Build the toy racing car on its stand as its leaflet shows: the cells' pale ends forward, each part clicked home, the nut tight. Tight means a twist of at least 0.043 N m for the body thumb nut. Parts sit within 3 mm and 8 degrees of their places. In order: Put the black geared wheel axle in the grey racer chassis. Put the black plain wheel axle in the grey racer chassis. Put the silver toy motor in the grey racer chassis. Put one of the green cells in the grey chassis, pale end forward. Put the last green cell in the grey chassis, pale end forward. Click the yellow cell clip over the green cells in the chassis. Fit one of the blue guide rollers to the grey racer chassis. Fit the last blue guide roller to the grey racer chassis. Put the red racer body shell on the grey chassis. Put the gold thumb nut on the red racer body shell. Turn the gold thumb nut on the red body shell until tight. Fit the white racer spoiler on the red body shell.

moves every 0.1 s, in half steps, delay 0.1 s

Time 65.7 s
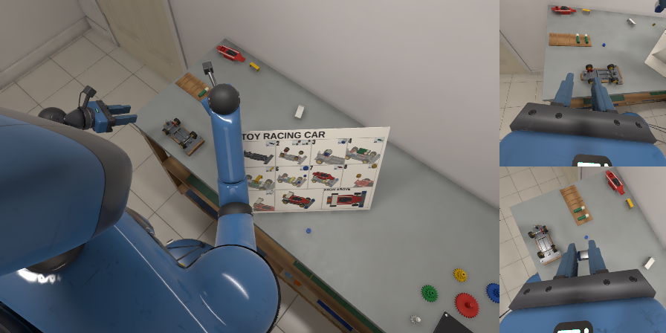C565 R470697401479578559583483553023e489708311 L402711399566557549560500420035e394727315

R406552500498484507500
R409556504499482509500
R413562504502482512500
R418566505502482514500
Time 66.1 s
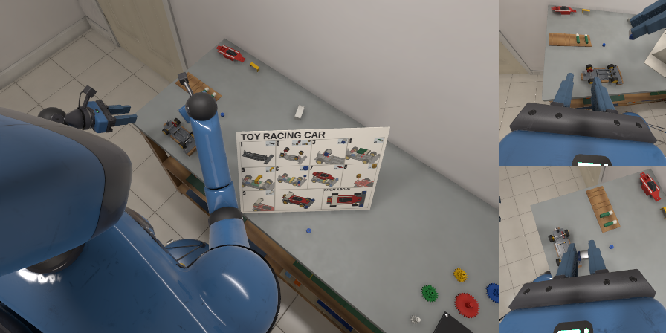C565 R451707401470578555578487561023e483710307 L402711399566557549560500420035e394727315

R421572508501480516500
R425574509500480519500
R440564509502484518500
R458548507502488514500
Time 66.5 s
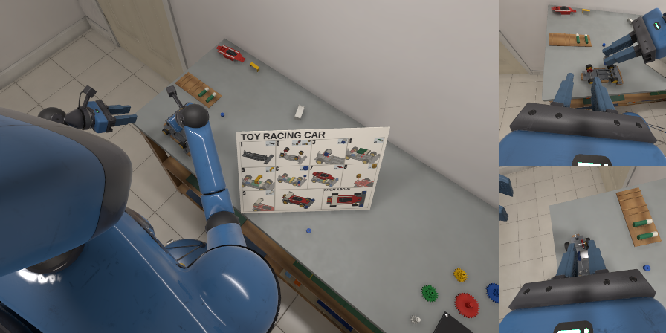C565 R432725403452572549568496573023e481712303 L402711399566557549560500420035e394727315

R478526503501494508500
hold
hold
hold
R500500500
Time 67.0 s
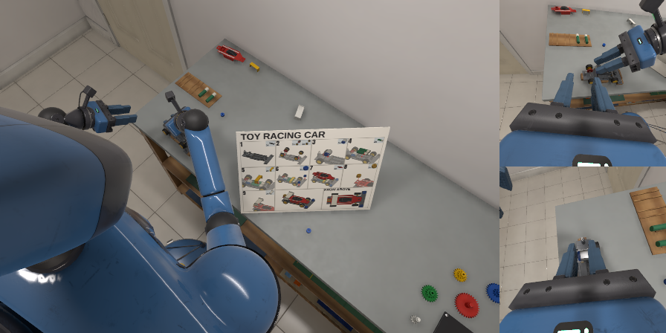C565 R428729404446569548566499575023e481713302 L402711399566557549560500420035e394727315

hold
R496502501501498502500
R492508501
R492510501501498502500
R494508500501498502500
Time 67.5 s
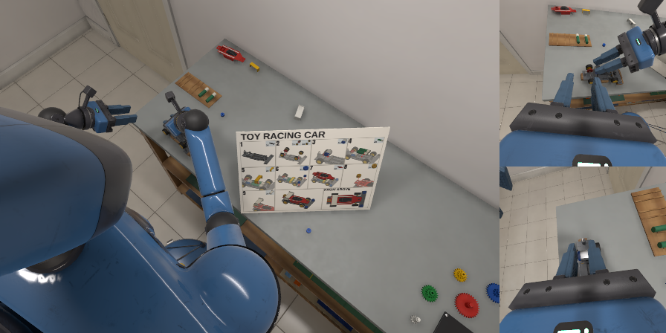C565 R427730404445569548565500576023e480713302 L402711399566557549560500420035e394727315

hold
hold
hold
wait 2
R502508499
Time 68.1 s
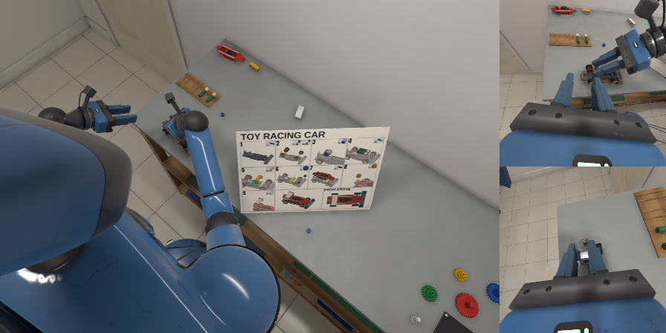C565 R426731404444568547565500576023e480713302 L402711399566557549560500420035e394727315

R504516499500502500500
R502518499
R500516500
R500512500
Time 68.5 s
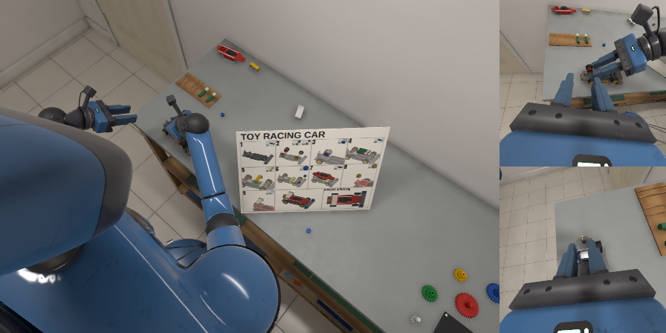C565 R426735404445568548565500576023e481713301 L402711399566557549560500420035e394727315

R500510500
R500508500
R499508498
R501506497
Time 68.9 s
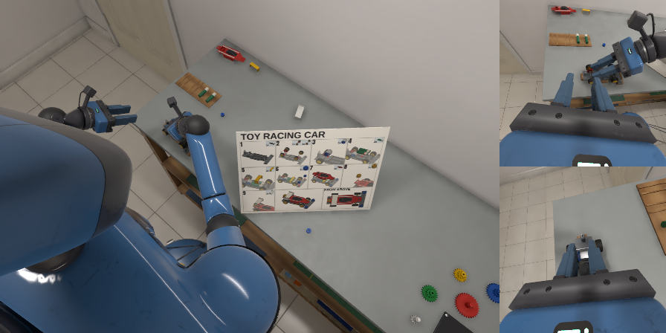C565 R426737404445568548565500576023e481713301 L402711399566557549560500420035e394727315

hold
R500504500
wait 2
R500500500
R500496500
hold
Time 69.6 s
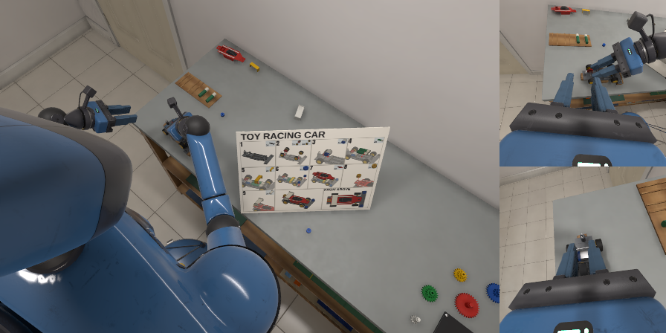C565 R427737404445568548565500576023e481714301 L402711399566557549560500420035e394727315

hold
R500496500
hold
hold
